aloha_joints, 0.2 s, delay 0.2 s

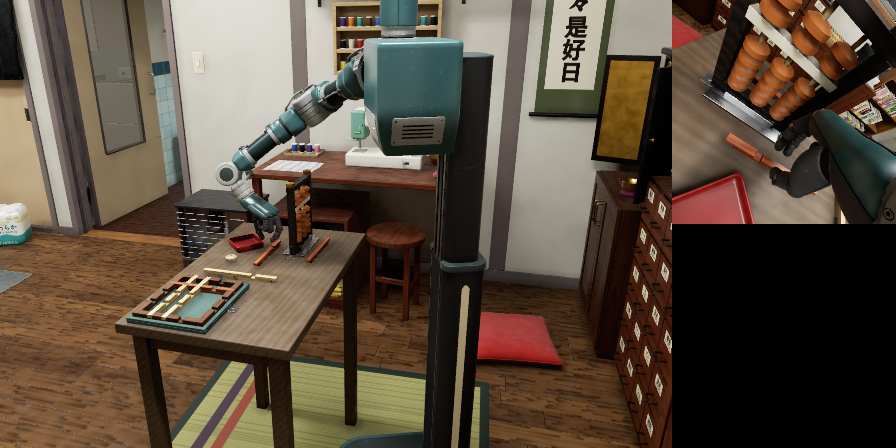R joints 49 60 -85 63 100 -88 -160, 360 -431 817, 0 1 -100, -93 37 0, 22, tips 15 28 124, 24 65 125, 7 65 125, -10 41 66, -21 39 60. Torso joints 824. Base. Camera 278 1146 1440, -8 -93 -35, -100 9 -2
[0.858, 1.043, -1.485, 1.095, 1.752, -1.534, -2.795, 0.23, 0.015, 0.028, 0.124, 0.024, 0.065, 0.125, 0.007, 0.065, 0.125, -0.010, 0.041, 0.066, -0.021, 0.039, 0.060, 0.824, 0.000, 0.000, 0.000]

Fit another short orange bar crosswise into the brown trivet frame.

[0.847, 1.019, -1.486, 1.059, 1.747, -1.529, -2.805, 0.23, 0.015, 0.028, 0.124, 0.024, 0.065, 0.126, 0.007, 0.065, 0.125, -0.010, 0.041, 0.065, -0.022, 0.039, 0.060, 0.824, 0.000, 0.000, 0.000]
